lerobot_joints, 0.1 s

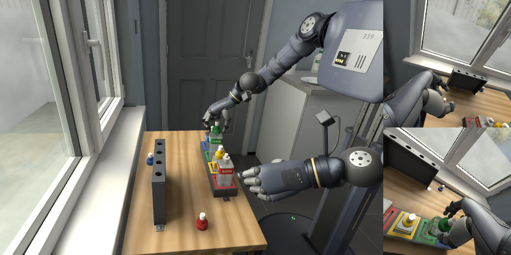R joints 19 36 -43 123 5 -95 68, 462 -193 164, 0 0 -100, 93 -36 0, 43, tips 15 17 124, 25 75 125, 6 75 125, -10 41 59, -22 40 54. L joints 47 66 -78 113 10 -15 125, 522 165 228, 16 -80 -57, -98 -19 0, 16, tips 15 -25 124, 15 -69 125, 6 -43 74, -10 -40 66, -22 -39 60. Torso joints 777. Camera 776 546 556, -25 -86 -44, -97 26 3
{"right_j1.pos": 18.9, "right_j2.pos": 35.9, "right_j3.pos": -42.7, "right_j4.pos": 122.6, "right_j5.pos": 5.1, "right_j6.pos": -95.3, "right_j7.pos": 68.1, "right_grip.pos": 45, "right_thumb_x.pos": 15.5, "right_thumb_y.pos": 16.9, "right_thumb_z.pos": 124.3, "right_index_x.pos": 24.5, "right_index_y.pos": 75.2, "right_index_z.pos": 125.2, "right_middle_x.pos": 5.6, "right_middle_y.pos": 75.0, "right_middle_z.pos": 125.1, "right_ring_x.pos": -10.3, "right_ring_y.pos": 41.5, "right_ring_z.pos": 58.9, "right_little_x.pos": -21.7, "right_little_y.pos": 40.4, "right_little_z.pos": 54.1, "left_j1.pos": 47.0, "left_j2.pos": 66.0, "left_j3.pos": -78.5, "left_j4.pos": 112.6, "left_j5.pos": 9.9, "left_j6.pos": -14.9, "left_j7.pos": 125.2, "left_grip.pos": 16, "left_thumb_x.pos": 15.2, "left_thumb_y.pos": -25.3, "left_thumb_z.pos": 124.4, "left_index_x.pos": 14.8, "left_index_y.pos": -68.6, "left_index_z.pos": 125.5, "left_middle_x.pos": 6.5, "left_middle_y.pos": -43.1, "left_middle_z.pos": 73.7, "left_ring_x.pos": -10.0, "left_ring_y.pos": -40.3, "left_ring_z.pos": 66.1, "left_little_x.pos": -21.6, "left_little_y.pos": -39.3, "left_little_z.pos": 59.6, "t1.pos": 776.8}

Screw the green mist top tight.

{"right_j1.pos": 19.3, "right_j2.pos": 46.1, "right_j3.pos": -42.7, "right_j4.pos": 123.5, "right_j5.pos": 19.3, "right_j6.pos": -75.7, "right_j7.pos": 49.7, "right_grip.pos": 46, "right_thumb_x.pos": 15.6, "right_thumb_y.pos": 16.2, "right_thumb_z.pos": 124.3, "right_index_x.pos": 23.6, "right_index_y.pos": 75.8, "right_index_z.pos": 125.2, "right_middle_x.pos": 6.6, "right_middle_y.pos": 76.0, "right_middle_z.pos": 125.1, "right_ring_x.pos": -10.3, "right_ring_y.pos": 41.5, "right_ring_z.pos": 62.9, "right_little_x.pos": -20.7, "right_little_y.pos": 38.4, "right_little_z.pos": 57.1, "left_j1.pos": 47.0, "left_j2.pos": 66.0, "left_j3.pos": -78.5, "left_j4.pos": 112.5, "left_j5.pos": 9.9, "left_j6.pos": -14.7, "left_j7.pos": 125.2, "left_grip.pos": 16, "left_thumb_x.pos": 15.2, "left_thumb_y.pos": -25.1, "left_thumb_z.pos": 124.4, "left_index_x.pos": 14.8, "left_index_y.pos": -67.6, "left_index_z.pos": 125.4, "left_middle_x.pos": 6.4, "left_middle_y.pos": -43.5, "left_middle_z.pos": 73.7, "left_ring_x.pos": -10.0, "left_ring_y.pos": -40.4, "left_ring_z.pos": 66.0, "left_little_x.pos": -20.9, "left_little_y.pos": -39.3, "left_little_z.pos": 58.9, "t1.pos": 777.0}
